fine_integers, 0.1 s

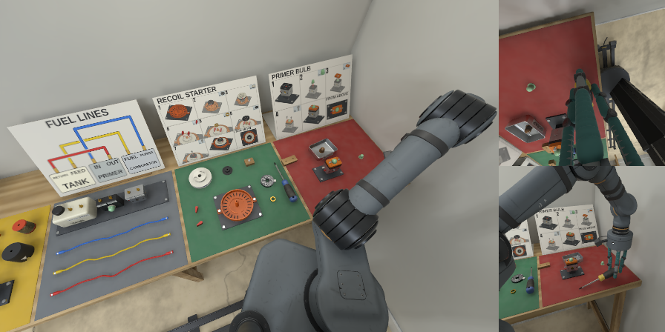R 580 -200 51, 0 0 -100, -36 -93 0, 41. Camera 7 191 773, 51 18 -84, 33 -94 0
57991,-19972,5096,30876,-5731,10,4072

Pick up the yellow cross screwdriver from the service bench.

56728,-18275,9463,30519,-5670,552,3942
